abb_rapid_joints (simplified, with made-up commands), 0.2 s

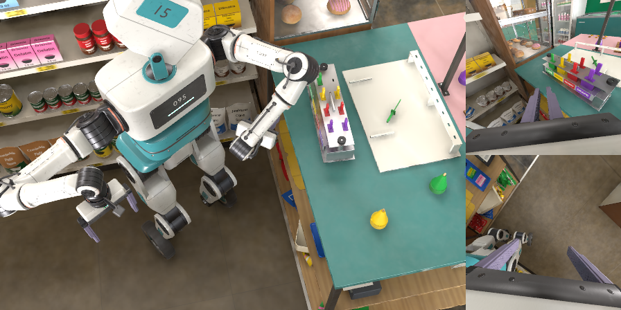R joints 125 91 -94 135 -68 112 -132, 260 -360 287, 0 0 -100, 0 -100 0, 128. L joints 106 15 -130 117 113 -107 22, 261 278 176, -30 81 -50, 94 35 0, 17. Torso joints 376. Base. Camera 1011 -457 1728, -41 30 -86, 66 75 -6
T_ROB_R: MoveAbsJ [125.3,91.2,-94.4,134.7,-67.7,112.0,-132.1], v10, fine, tool0;
T_ROB_R: g_MoveTo 128.0;
T_ROB_L: MoveAbsJ [106.3,14.8,-129.7,116.7,113.4,-106.9,21.7], v10, fine, tool0;
T_ROB_L: g_MoveTo 16.8;
Set_torso [376.0];
Set_base [0.0,0.0,0.0];

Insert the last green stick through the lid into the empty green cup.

T_ROB_R: MoveAbsJ [125.4,91.1,-94.4,134.7,-67.6,112.0,-132.0], v10, fine, tool0;
T_ROB_L: MoveAbsJ [109.4,20.6,-131.3,117.3,109.6,-108.5,15.9], v200, fine, tool0;
T_ROB_L: g_MoveTo 29.8;
Set_base [0.0,-0.1,0.0];
